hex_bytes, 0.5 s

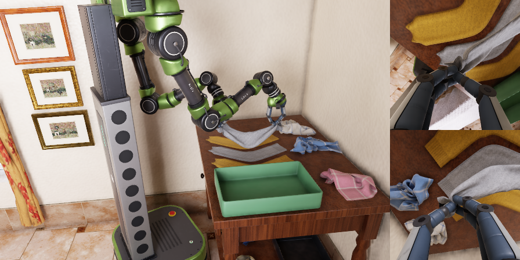R 369 626 1343, 0 100 0, -100 0 7, 0, tips 0 -6 145, 12 5 147, -12 5 147. L 97 628 1352, 1 100 -8, 71 -6 -71, 0, tips 0 4 144, 12 -4 147, -12 -2 146. Base. Camera 1542, -2 43 90, 100 5 0

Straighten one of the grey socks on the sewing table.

A3C7F6977800800800FFF80080080080080080080080080067A95D9A17BF7DC800FF8800800800800800800800800800800800800
